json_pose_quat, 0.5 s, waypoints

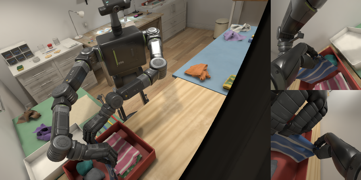R 634 -281 978, 31 18 -93, -16 98 13, 0, tips 17 45 121, 22 60 125, 4 57 125, -13 53 122, -28 55 110. L 487 -342 990, 17 -38 -91, -36 84 -42, 0, tips 17 -45 121, 22 -60 126, 4 -56 124, -13 -53 121, -28 -55 109. Base. Camera 997 -179 1619, -75 15 -64, 33 93 -17
{"right": {"position": [0.634, -0.281, 0.978], "rotation": [0.165, -0.071, 0.981, 0.078], "gripper": 0.000, "thumb": [0.017, 0.045, 0.121], "index": [0.022, 0.060, 0.125], "middle": [0.004, 0.057, 0.125], "ring": [-0.013, 0.053, 0.122], "little": [-0.028, 0.055, 0.110]}, "left": {"position": [0.487, -0.342, 0.990], "rotation": [0.046, -0.197, 0.957, -0.208], "gripper": 0.000, "thumb": [0.017, -0.045, 0.121], "index": [0.022, -0.060, 0.126], "middle": [0.004, -0.056, 0.124], "ring": [-0.013, -0.053, 0.121], "little": [-0.028, -0.055, 0.109]}, "base": [0.000, 0.000, 0.000]}

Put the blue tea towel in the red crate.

{"right": {"position": [0.604, -0.211, 0.915], "rotation": [0.160, -0.139, 0.976, -0.054], "thumb": [0.018, 0.058, 0.115], "index": [0.021, 0.047, 0.121], "middle": [0.004, 0.053, 0.122]}, "left": {"position": [0.457, -0.274, 0.926], "rotation": [0.041, -0.199, 0.960, -0.192], "thumb": [0.017, -0.058, 0.116], "index": [0.020, -0.046, 0.121], "middle": [0.004, -0.052, 0.122], "ring": [-0.013, -0.053, 0.122]}}
